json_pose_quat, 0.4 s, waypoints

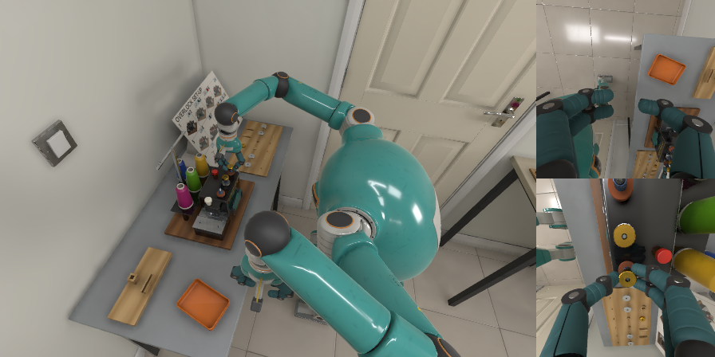R 498 -20 184, 0 0 -100, 100 4 0, 15, tips 0 -15 145, 12 16 146, -12 17 147. L 233 412 313, 1 0 -100, 100 8 1, 30, tips 0 24 129, 12 -23 131, -12 -23 131. Base. Camera 179 618 918, 17 -64 -75, -95 -30 4
{"right": {"position": [0.498, -0.020, 0.184], "rotation": [0.000, 0.692, 0.722, 0.001], "gripper": 0.015, "thumb": [0.000, -0.015, 0.145], "index": [0.012, 0.016, 0.146], "middle": [-0.012, 0.017, 0.147]}, "left": {"position": [0.233, 0.412, 0.313], "rotation": [0.003, 0.678, 0.735, 0.003], "gripper": 0.030, "thumb": [0.000, 0.024, 0.129], "index": [0.012, -0.023, 0.131], "middle": [-0.012, -0.023, 0.131]}, "base": [0.000, 0.000, 0.000]}

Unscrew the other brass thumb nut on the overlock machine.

{"right": {"position": [0.499, -0.022, 0.184], "rotation": [0.001, 0.312, 0.950, -0.003], "gripper": 0.000, "thumb": [0.000, 0.000, 0.139], "index": [0.012, 0.006, 0.143], "middle": [-0.012, 0.004, 0.142]}, "left": {"index": [0.012, -0.022, 0.131], "middle": [-0.012, -0.022, 0.131]}}
